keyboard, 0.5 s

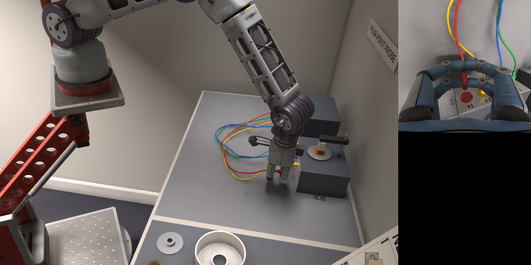R 228 635 727, 4 96 27, 24 -27 93, 0, tips 19 -6 130, 18 5 130, -18 10 129, -18 -11 129. Base. Camera 675, 0 56 83, 100 -1 0

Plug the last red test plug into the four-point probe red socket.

> d17 s3
